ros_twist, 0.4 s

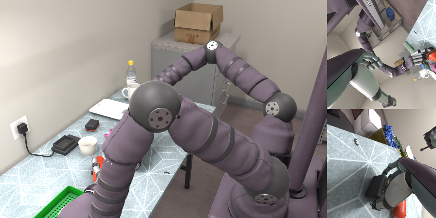R 583 -46 713, 28 20 -94, -59 81 0, 39, tips 16 5 140, 16 81 140, 7 37 66, -9 37 58, -23 36 52. L 509 203 924, 62 -78 3, 78 62 0, 95, tips 15 13 140, 21 -97 141, 4 -97 140, -12 -98 136, -27 -100 121. Camera 85 770 1505, 35 -79 -50, -91 -42 2

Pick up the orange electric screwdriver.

right_twist: {linear: {x: 0.030, y: 0.020, z: 0.145}, angular: {x: 0.00, y: 0.00, z: 0.00}}
right_gripper: {position: 0.024}
right_thumb: {thumb_x: 0.000, thumb_y: 0.000, thumb_z: 0.000}
right_index: {index_x: 0.000, index_y: 0.000, index_z: 0.000}
right_middle: {middle_x: 0.000, middle_y: 0.000, middle_z: 0.000}
right_ring: {ring_x: 0.000, ring_y: 0.000, ring_z: 0.000}
right_little: {little_x: 0.000, little_y: 0.000, little_z: 0.000}
left_twist: {linear: {x: 0.000, y: 0.000, z: 0.000}, angular: {x: 0.00, y: 0.00, z: 0.00}}
left_gripper: {position: 0.095}
left_thumb: {thumb_x: 0.000, thumb_y: 0.000, thumb_z: 0.000}
left_index: {index_x: 0.000, index_y: 0.000, index_z: 0.000}
left_middle: {middle_x: 0.000, middle_y: 0.000, middle_z: 0.000}
left_ring: {ring_x: 0.000, ring_y: 0.000, ring_z: 0.000}
left_little: {little_x: 0.000, little_y: 0.000, little_z: 0.000}
